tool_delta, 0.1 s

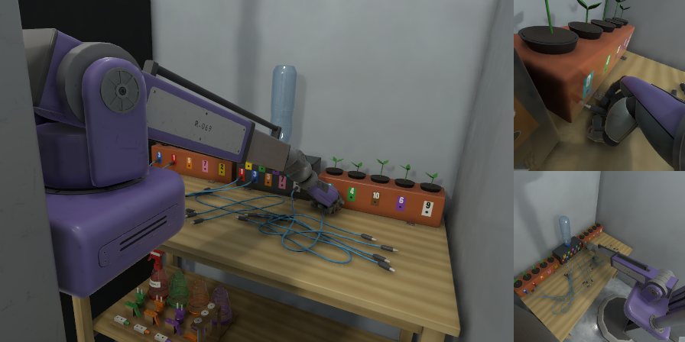R 251 446 1051, 11 90 43, 96 2 -29, 8, tips 17 28 104, 18 67 105, 6 36 86, -9 31 78, -18 32 70. Base. Camera 444, 1 30 96, 100 -5 0

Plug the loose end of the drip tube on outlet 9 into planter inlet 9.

R499500504500500500501t499500500i500500500m500500500r500500499l501501501 B500500500
